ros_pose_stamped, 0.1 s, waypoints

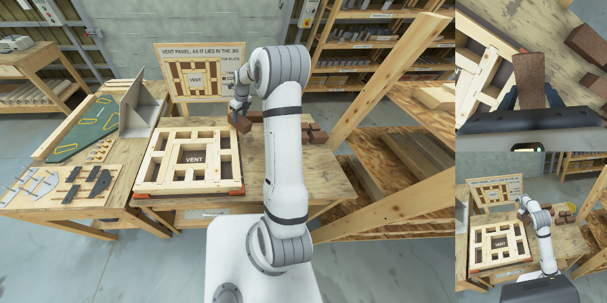R 655 56 174, 0 0 -100, 62 -78 0, 56. Base. Head -2 52. Camera -1 147 718, 62 -2 -79, -4 -100 0
pose: {position: {x: 0.6550, y: 0.0564, z: 0.1743}, orientation: {x: 0.945, y: 0.328, z: 0.001, w: 0.002}}
gripper: {position: 0.0559}
base: {forward: 0.0000, left: 0.0000, turn_left: 0.000}
head: {pan: -0.037, tilt: 0.907}

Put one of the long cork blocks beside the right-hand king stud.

pose: {position: {x: 0.6116, y: 0.1116, z: 0.1744}, orientation: {x: 0.994, y: 0.112, z: -0.001, w: -0.002}}
gripper: {position: 0.0446}
base: {forward: -0.0001, left: 0.0000, turn_left: 0.000}
head: {pan: -0.036, tilt: 0.905}
